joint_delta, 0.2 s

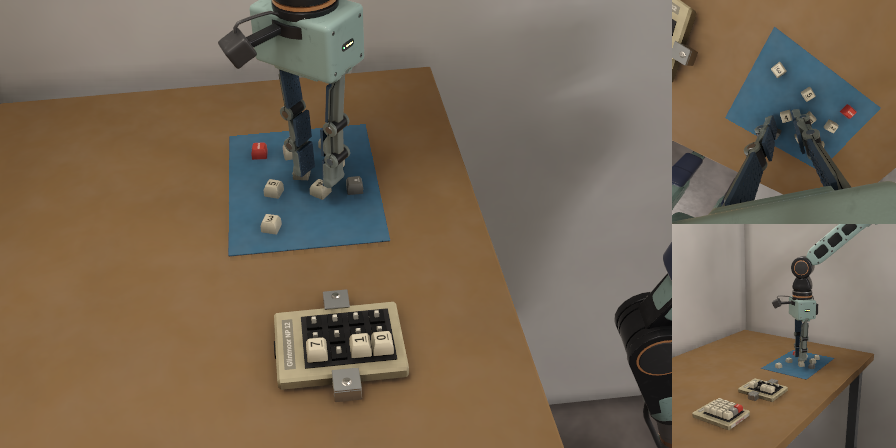R joints 27 54 34 88 -35 49 -30, 583 -42 51, 0 1 -100, 76 -64 -1, 27. Torso joints 426. Base. Camera 592 695 590, -3 -76 -65, -100 7 -4

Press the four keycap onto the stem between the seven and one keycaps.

R504500499504496492492500 B500500500
